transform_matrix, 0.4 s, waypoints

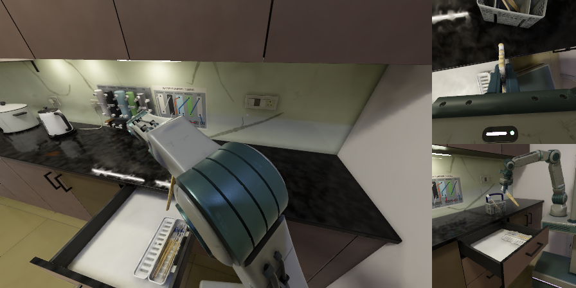R 451 337 1085, 34 -22 -91, -26 -96 13, 6. Base. Camera 13 156 1469, 84 6 -54, 7 -100 0
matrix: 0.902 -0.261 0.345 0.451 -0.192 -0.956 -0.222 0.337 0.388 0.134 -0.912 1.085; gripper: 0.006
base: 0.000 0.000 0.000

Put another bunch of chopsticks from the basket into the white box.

matrix: 0.982 -0.187 -0.012 0.398 -0.187 -0.977 -0.107 0.360 0.008 0.107 -0.994 0.948; gripper: 0.000
